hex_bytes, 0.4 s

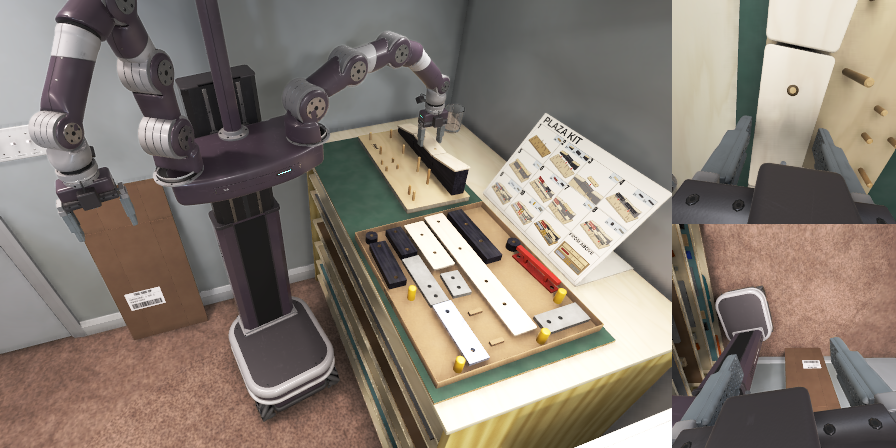R -498 567 646, 0 100 0, -88 0 -48, 94. L 341 804 1378, 0 100 0, -96 0 -28, 67. Base. Camera 919, -1 66 75, 100 2 0

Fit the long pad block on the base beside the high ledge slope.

7FC803800800800800000A6584A6AD7FB7E87F35AF800800800
